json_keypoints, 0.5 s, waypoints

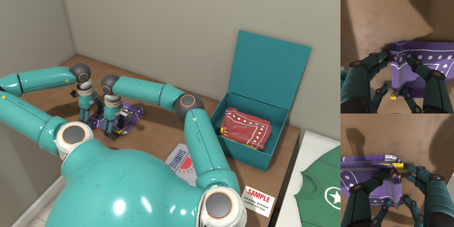R 348 295 21, 1 8 -100, -100 0 -2, 42, tips 0 -30 146, 12 29 147, -12 29 146. L 351 401 20, 2 -5 -100, 100 -1 2, 42, tips 0 30 145, 12 -29 147, -12 -29 147. Base. Camera -302 -306 897, 65 35 -68, 48 -88 0
{"right": {"points": [346.5, 285.0, 140.4, 379.4, 294.7, 21.2, 317.3, 294.4, 20.3], "thumb": [0.0, -30.2, 145.6], "index": [11.5, 29.2, 147.1], "middle": [-11.5, 28.6, 146.4]}, "left": {"points": [348.9, 407.6, 140.1, 382.0, 401.1, 20.9, 320.1, 401.4, 19.7], "thumb": [0.0, 29.9, 145.5], "index": [11.5, -29.1, 146.9], "middle": [-11.5, -29.0, 147.0]}, "base": [0.0, 0.0, 0.000]}

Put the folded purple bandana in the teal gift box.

{"right": {"points": [346.0, 285.8, 135.4, 380.2, 295.2, 16.6, 318.1, 294.9, 15.0], "thumb": [0.0, -30.2, 144.9], "index": [11.5, 29.1, 147.1], "middle": [-11.5, 29.6, 146.4]}, "left": {"points": [349.4, 406.7, 135.0, 382.5, 400.2, 15.7, 320.5, 400.6, 14.6], "thumb": [0.0, 30.2, 145.5], "index": [11.5, -29.2, 146.9], "middle": [-11.5, -29.0, 147.1]}}
